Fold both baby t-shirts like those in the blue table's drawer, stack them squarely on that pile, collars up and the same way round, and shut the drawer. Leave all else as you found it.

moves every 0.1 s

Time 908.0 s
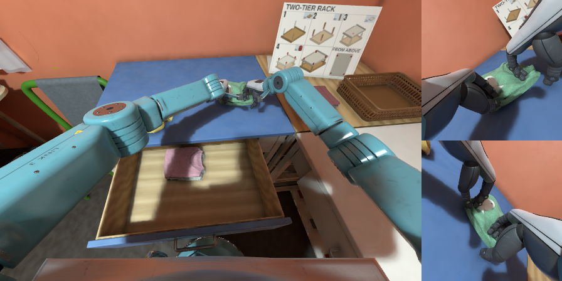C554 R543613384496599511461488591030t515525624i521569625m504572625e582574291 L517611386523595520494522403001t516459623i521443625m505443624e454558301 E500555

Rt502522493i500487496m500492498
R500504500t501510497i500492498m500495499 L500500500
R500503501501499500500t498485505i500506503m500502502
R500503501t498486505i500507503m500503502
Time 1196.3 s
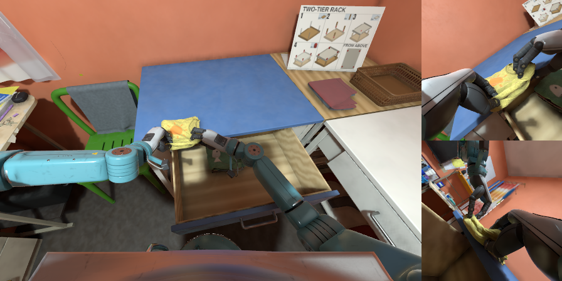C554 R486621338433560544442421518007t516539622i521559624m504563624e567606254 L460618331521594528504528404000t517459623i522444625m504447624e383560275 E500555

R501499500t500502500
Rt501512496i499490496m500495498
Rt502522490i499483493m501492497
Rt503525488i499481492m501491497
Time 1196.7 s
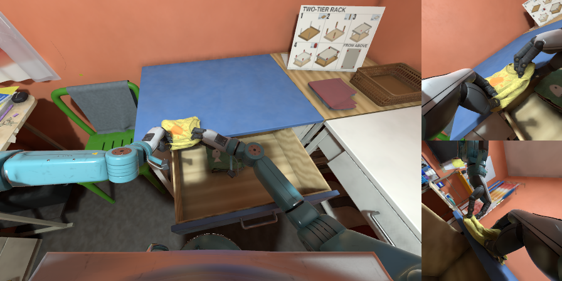C554 R486621338433560544442421518003t516541622i519559624m504560624e568606254 L460618331521594528504528404000t517459623i522444625m504447624e383560275 E500555

Ri500480492
Rt504525488m500492497
Ri501479491
Rt502526486i498479490m500491496
Ri497478490
hold
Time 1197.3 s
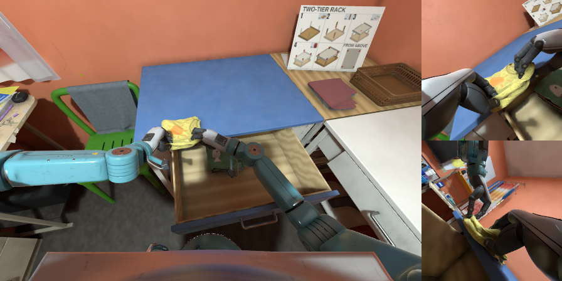C554 R486620338433560544442421518002t517542622i521558625m504559624e568606254 L460618331521594528504528404000t517459623i522444625m504447624e383560275 E500555

hold
Rt502527486m500491496
hold
hold
hold
Rm501491496
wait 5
L500503500
L500506500t502470485e502500502
Lt501479490i498516493m500505497
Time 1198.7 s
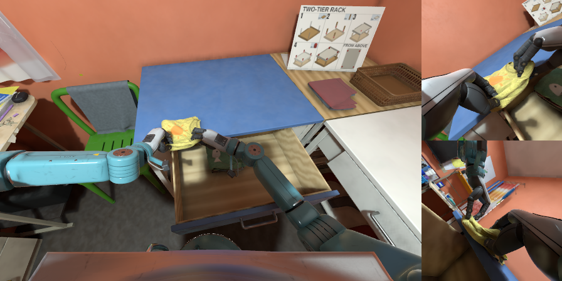C554 R486620338433560544442421518002t517542622i521558625m504559624e568606254 L460620331521594528504528404000t517459623i522444625m504447624e383560275 E500555

L500501500t499495498i499503498m500497500
L500500499t498508501i500495500m500492501
Lt498510501i500493500m501491501
Lt498510501i500493500m500493501
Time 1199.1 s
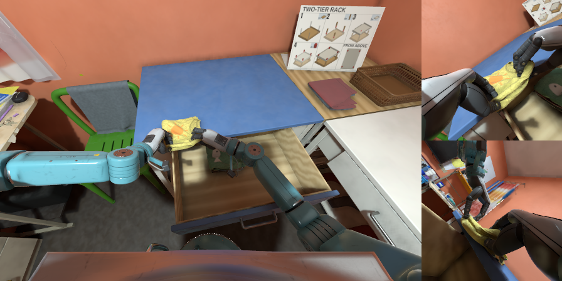C554 R486621338433560544442421518002t517542622i521558625m504559624e568606254 L460620331521594528504528404013t515467624i521439625m504439625e383560275 E500555

Lt499505501i500497501m500497501
Lt500501500
Lt500503500i500497500m500497500
hold
hold
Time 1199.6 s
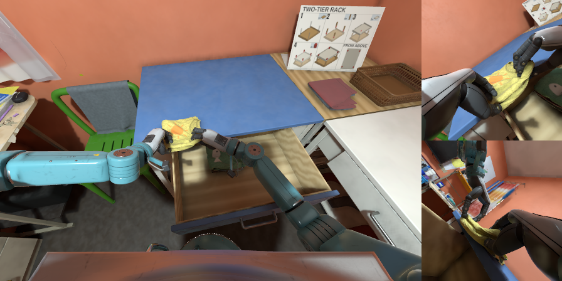C554 R486621338433560544442421518002t517542622i521558625m504559624e568606254 L460620331521594528504528404021t515471624i521435625m504435625e383560275 E500555

hold
Lt500503500i500497500m500497500
Lt500504500i500496500m500496500
L500499500
hold
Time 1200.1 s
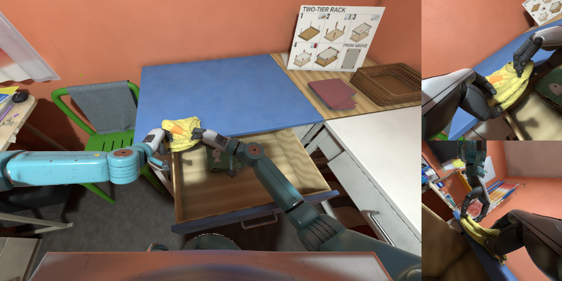C554 R486621338433560544442421518002t517542622i521558625m504559624e568606254 L460620331521594528504528404029t515475624i521431625m504431625e383560275 E500555

L500499499t500502500i500498500m500498500
L500498496i500499500
L500495493m500499500
L500494492
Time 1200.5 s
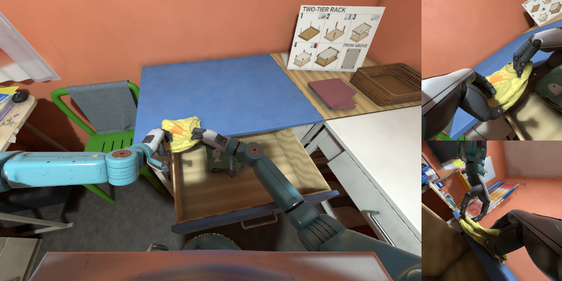C554 R486621338433560544442421518002t517542622i521558625m504559624e568606254 L460619329521594529504528404032t515477624i521430625m504429625e383560275 E500555

L501493493500501501500t501503500i500497500m500497500
L500489499498506502500
L500483505496512503500
L499480508495515504500
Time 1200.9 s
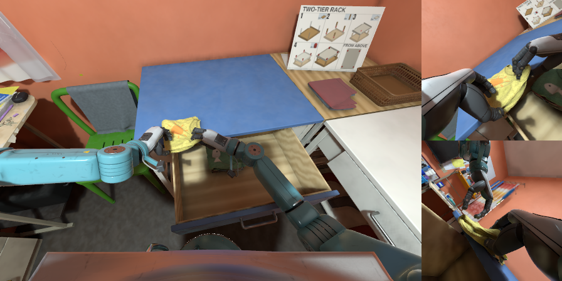C554 R486621338433560544442421518002t517542622i521558625m504559624e568606254 L460615328521594526498527404037t515479624i521427625m504427625e381556274 E500555

L500480508495515504500
L500481508495515504500
L500482509495516504500t500503500i500497500m500497500
R500499500500500499500 L503486512496516504500t500506500i500494500m500494500e503477509
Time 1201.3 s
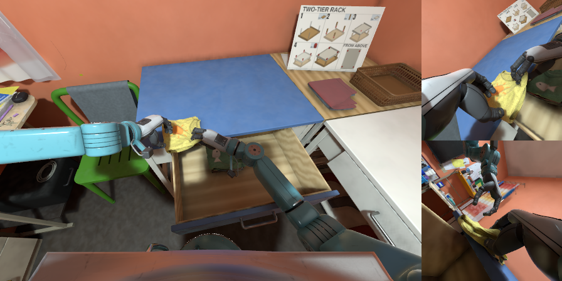C554 R486621338433560544442421518002t517542622i521558625m504559624e568606254 L460606331519597513472518406039t515480624i521426625m504426625e378546275 E500555

R500498500499500498500 L507492516497516504500e508479515
R500498500499500497500 L510496518497516505500
R500497501499501497500 L510496518497516505500
R500497500499501497500 L510495518497516505500i500499500
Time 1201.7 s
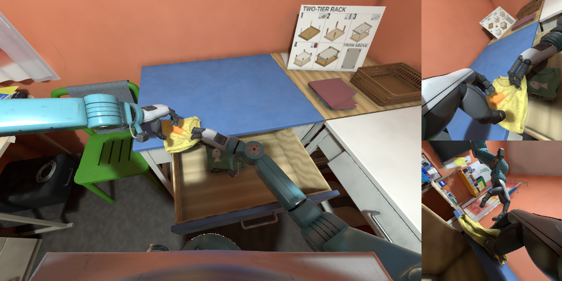C554 R486619338435562543439423519002t517542622i521558625m504559624e570606255 L464603338514599505451511414050t515485624i521421625m504420625e383537281 E500555

R500497500499500498500 L509496517498516505500
R500498500499500498500 L509496517498516504500
R500497500499500497500 L509496518497516504500
R500496500498501497500 L510496518497515505500
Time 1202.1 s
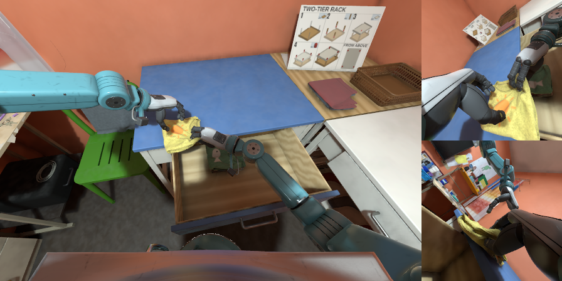C554 R486618338438565543436426521002t517542622i521558625m504559624e573605257 L467602345508600499432505427050t515486624i521420625m504420625e391530289 E500555

R500497500498501497500 L511497518498516505500t500503500i500498500m500497500
R500496501498500497500 L514501518498516506500t500506500i500495500m500495500
R499494501499500497500e507494509 L518505519499516506500e531508520
R499493502499500497500 L521508519499517507500e536510520
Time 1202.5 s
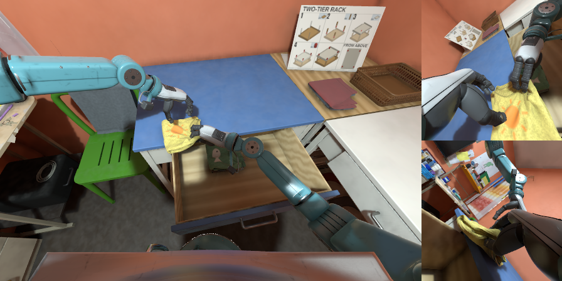C554 R486617338441569541433429523002t517542622i521558625m504558624e575603259 L473602353499600495417496444059t515490624i521416625m504416625e402532297 E500555

R500493501498500496500 L521508519500517507500
R499493501498500496500m501491496 L520508519500516507500
R499493501498501497500 L519507518499515506500
L513504511499510504500
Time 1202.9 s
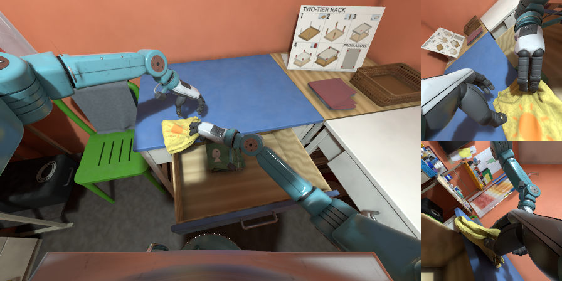C554 R485614339445573540430433525002t517542622i521558625m505558624e576602262 L481605360489599495407487465061t515491624i521416625m504416625e418538304 E500555

L505502504
R500499500
hold
L499500501501500500500
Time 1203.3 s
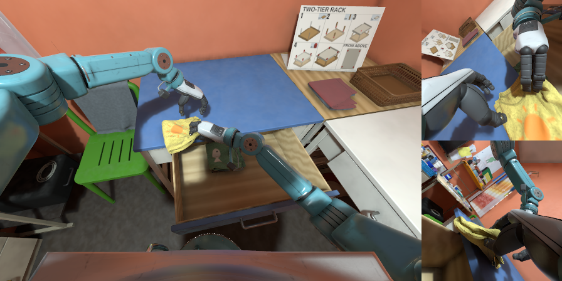C554 R486614339445573540430433526002t517542622i521558625m505558624e576602262 L482606361487599495406486468061t515491624i521415625m504416625e421539305 E500555

hold
L500499500
L501500499t500502500i500498500m500498500
R500499500 L503504496498503503500t500505500i500495500m500494500
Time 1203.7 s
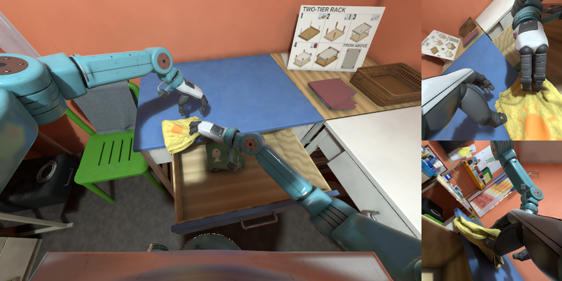C554 R486614339445573540430433526002t517542622i521558625m505558624e576602262 L482606362487599496406486468061t515491624i521415625m504415625e421538305 E500555

R500498501 L505508493495506507500m500495500
R500497501 L508509492494507509500
R500496502 L508509492495507509500
R500496501 L508509491495507509500
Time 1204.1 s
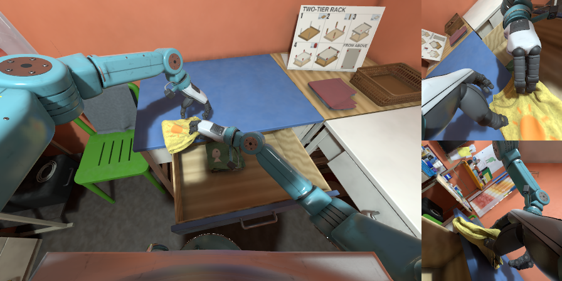C554 R485613339445573540430433526002t517542622i521558625m505558624e576601262 L484609358476597491406474478070t515496624i521411625m504410625e430540306 E500555

R500496501 L507510491495507508500
L504510493496504506500
L500510494498502505500
R499500500 L498510495500500504500
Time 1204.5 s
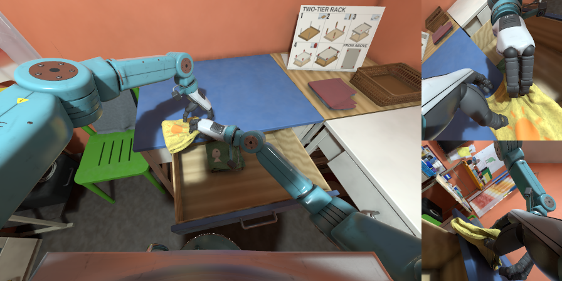C554 R485612340445573540430433526002t517542622i521558625m505558624e576601263 L485613355466593487408464486070t515496624i521411625m504410625e437542306 E500555

L499510494500500503500
L499510494500500503500
L498509495499500503500
L494506495e496497500
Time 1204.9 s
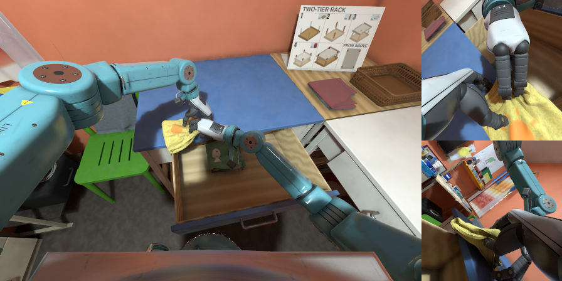C554 R485612340445573540430433526002t517542622i521558625m505558624e576601263 L484617353462591487409460486070t515496624i521411625m504410625e437543306 E500555

L490503495500500501500
L491500497
R500500500500500499500
hold
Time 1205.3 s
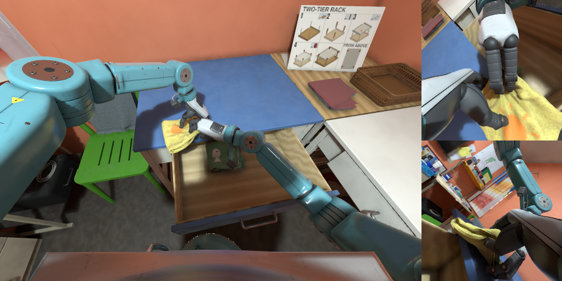C554 R485612340445573540430433526002t517542622i521558625m505558624e576601263 L481618351461591487410459486070t515496624i521411625m504410625e434541306 E500555

hold
hold
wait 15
L497500499t500499500i500501500m500501500
L493500498
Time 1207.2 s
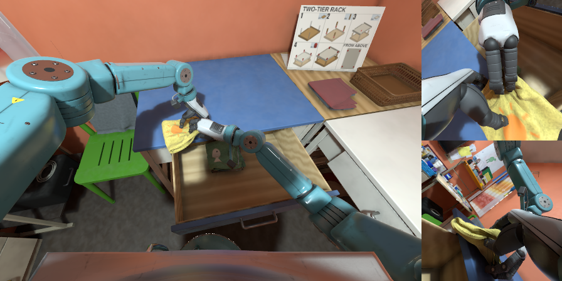C554 R485612340445574540430434526002t517542622i521558625m505558624e576601263 L481618351461591487410459486070t515496624i521411625m504410625e433541306 E500555

L491500498500500501500
L490500498
L491500498
L491500499500500501500t500496500i500503500m500503500
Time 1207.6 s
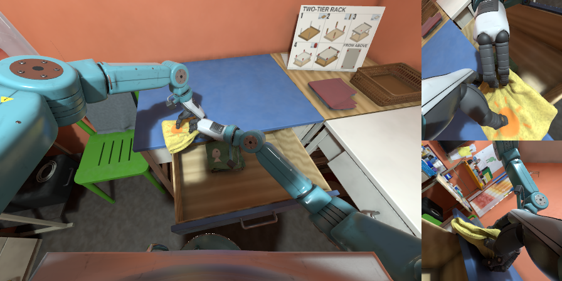C554 R485612340445574540430434526002t517542622i521558625m505558624e576601263 L478618350460591487410459486069t515495624i521411625m504411625e430540306 E500555

L494500502t500494500i500504500m500502500
L496500506t501483500i499510500m500505500
L497501509t501475497i499516499m500509499
L497501509499500501500t501483498i500512499
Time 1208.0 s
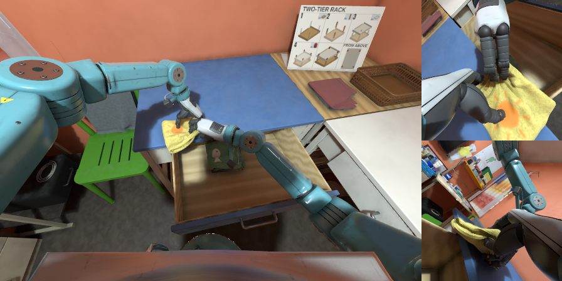C554 R485612340445574540429434526002t517542622i521558625m505558624e576601263 L475618352459590487410458486044t516479624i521422625m504417625e430541306 E500555

L498500509t500492499i500508499m500508499
L498500510500500501500t500500501i500503500m500506500
L497500510t499502501
L497501509t499503501
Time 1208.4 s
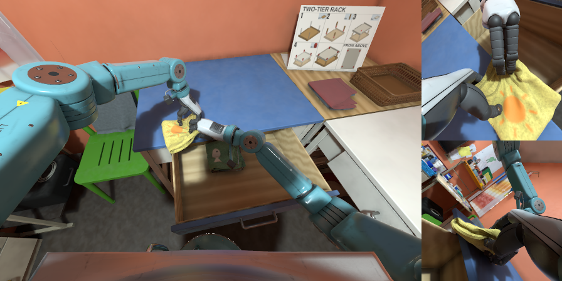C554 R485612340445574540429434526002t517542622i521558625m505558624e576601263 L474618356458590486411457486029t516472623i521430624m504425624e435543306 E500555

Lm500502500
L500500502
Lt500502500
Li500500501
Li500499501m500500501
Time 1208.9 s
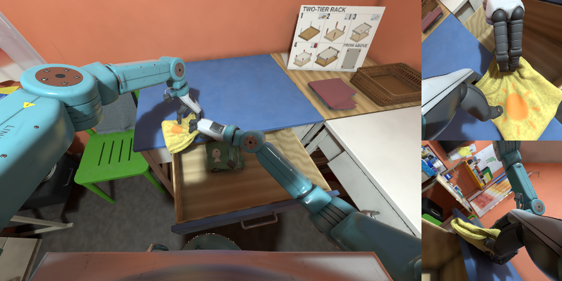C554 R485612340445574540430434526002t517542622i521558625m505558624e576601263 L474618358458590486411457486032t515476624i521429625m504427625e436544306 E500555

hold
L500500500500500501500t500501501
L501499501500500502500t500503501i500498500m500499500
L503499501500500502500t500505501i500496500m500497500
L504499502500500502500t500505500i500496500
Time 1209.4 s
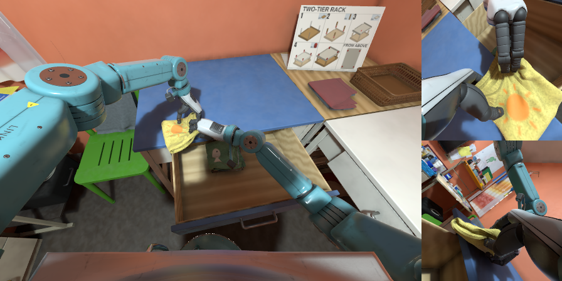C554 R485612340445574540429434526002t517542622i521558625m505558624e576601263 L474617358457589486412455486037t515478625i521427626m504426625e438544306 E500555

L503499502499500502500t500499500i500502500m500503500
L503498501499500502500
L504498500
L504498501500500501500
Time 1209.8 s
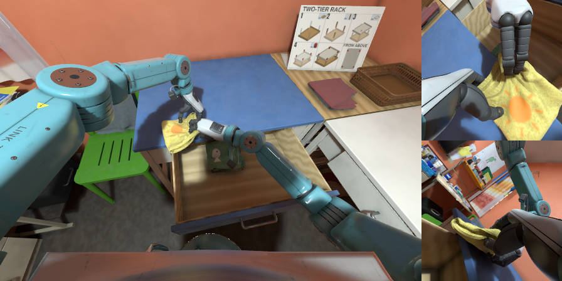C554 R485612340445574540429434526002t517542622i521558625m505558624e576601263 L476617358454588486413453487034t515478625i521429626m504429625e442544306 E500555

L504498501500500501500t500495500i500506500m500505500
L503498500500500502500t500495500m500505500
L503498500t500496499i500503499m500501499
L503498500500500501500t501486496i500509497m500505498
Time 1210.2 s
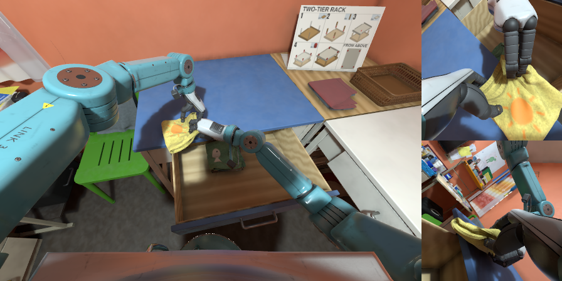C554 R485612340445574540429434526002t517542622i521558625m505558624e576601263 L477616359453587485414451487024t515472624i521434625m504433625e444544306 E500555

L503499501500500501500t502475492i500516495m500509497
L502499501t503469487i499520493m500512496
L503499501t503478490
L503499500t503478490i499515494m501506498
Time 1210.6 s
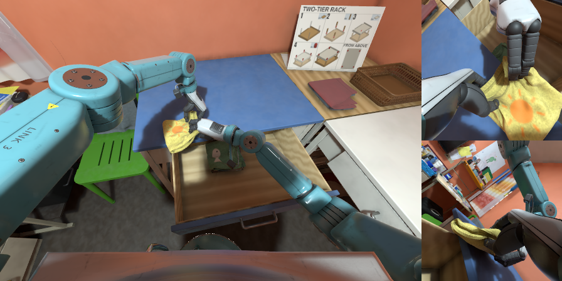C554 R485612340445574540429434526002t517542622i521558625m505558624e576601263 L478615359452586485414450487003t516460621i520442623m504441622e447544306 E500555

Li500516494m501506499
Lt503477489i500517493m501507498
L500499501t503476488i500519493m500508497
Lt503475488m500508497
Lm500508497
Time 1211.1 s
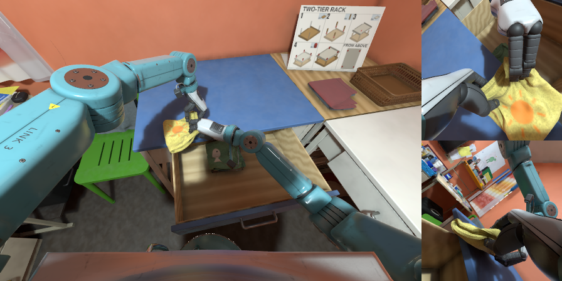C554 R485612340445574540429434526002t517542622i521558625m505558624e576601263 L478615359452586486414450487002t516460622i521442624m504442623e447544306 E500555

Lt503474487i499520492m500509497
Lt503473487i498520491
Lm501510496
Lt502473487i491516493
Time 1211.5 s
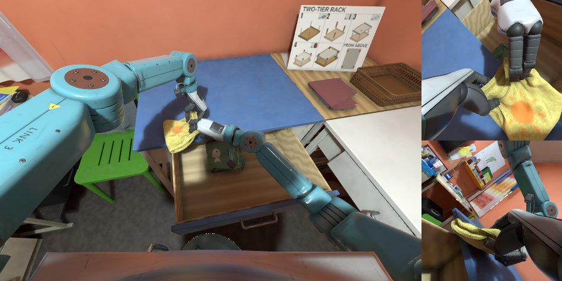C554 R485612340445574540429434526002t517542622i521558625m505558624e576601263 L478615359452586486414450487000t517459622i530446624m504444624e447544306 E500555

Li490516493m501509496
Lt502473486
Lt503473486i493520491m500510496
Li497522490
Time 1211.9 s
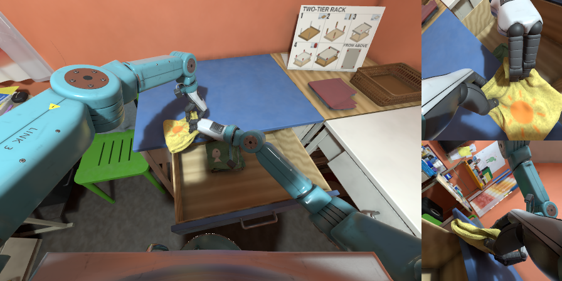C554 R485612340445574540429434526002t517542622i521558625m505558624e576601263 L478615359452586485414450487000t515458622i522442625m504444624e447544306 E500555

Li498523489
R498497497501499499500 L497494497503500499500t505472486
R494494493501498498500 L492487493506499498500m501510496
R491492491502497497500 L489482489508498497500e452470501
